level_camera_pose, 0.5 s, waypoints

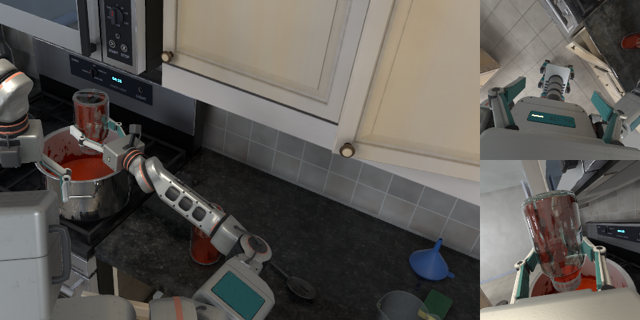R -343 862 1241, -75 -8 66, 66 7 75, 95. L -363 747 790, 0 100 0, 98 0 18, 144. Camera 2115, 6 60 79, 99 -10 0
R414716560425492566566507575095 L409687447500600500598500518144

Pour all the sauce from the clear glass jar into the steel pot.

R414715559425491566566500575075
